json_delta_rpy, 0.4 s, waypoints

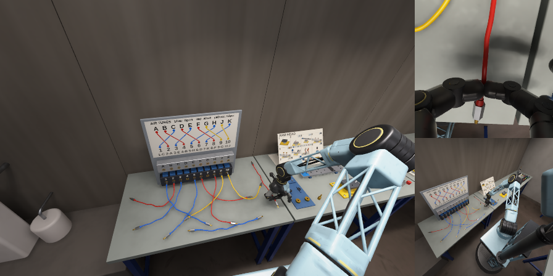R 593 -341 52, 1 0 -100, 5 -100 0, 0, tips 0 -11 157, 30 94 176, 0 7 159, -30 94 176. Base. Head -9 36. Camera 27 189 1003, 80 -12 -58, -15 -99 0

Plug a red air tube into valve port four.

{"arm": {"position": {"x": 1.6, "y": -7.4, "z": 152.7}, "rotation": {"roll": -2.1, "pitch": 0.8, "yaw": 21.5}, "grip": 0.01, "thumb": {"thumb_x": 0.0, "thumb_y": 15.2, "thumb_z": -9.9}, "index": {"index_x": 0.0, "index_y": 0.1, "index_z": -0.1}, "middle": {"middle_x": 0.0, "middle_y": -25.1, "middle_z": -18.5}, "ring": {"ring_x": 0.0, "ring_y": 0.1, "ring_z": -0.1}}, "base": {"forward": -0.1, "left": 0.0, "turn_left": 0.0}, "head": {"pan": -0.2, "tilt": 0.1}}
